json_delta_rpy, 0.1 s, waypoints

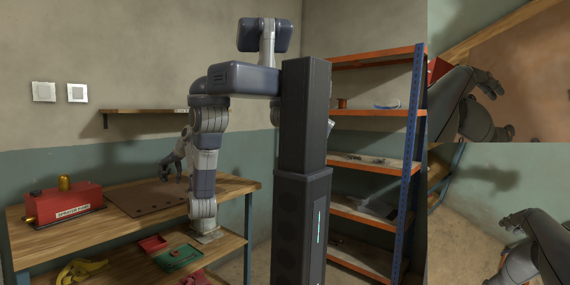R 231 -663 113, 0 0 -100, 100 0 0, 96, tips 15 -12 123, 21 106 124, 4 106 125, -13 107 122, -28 104 102. L 432 123 90, 0 1 -100, -93 -38 0, 48, tips 15 -15 124, 24 -78 125, 6 -79 125, -10 -40 66, -22 -39 59. Base. Camera -487 698 398, 74 -66 -13, -67 -74 0

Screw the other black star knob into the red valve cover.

{"right": {"position": {"x": -0.2, "y": 0.2, "z": 0.2}, "rotation": {"roll": 0.0, "pitch": -0.1, "yaw": 0.0}}, "left": {"position": {"x": -6.1, "y": -77.0, "z": -14.4}, "rotation": {"roll": 0.1, "pitch": 0.1, "yaw": 0.1}, "grip": 0.51, "thumb": {"thumb_x": -0.2, "thumb_y": -0.1, "thumb_z": 0.0}, "index": {"index_x": 0.0, "index_y": -0.1, "index_z": 0.0}, "middle": {"middle_x": 0.7, "middle_y": -0.4, "middle_z": -0.5}, "ring": {"ring_x": 0.0, "ring_y": -0.1, "ring_z": -0.5}, "little": {"little_x": 0.2, "little_y": 0.0, "little_z": 0.0}}, "base": {"forward": 0.2, "left": -0.1, "turn_left": 0.0}}
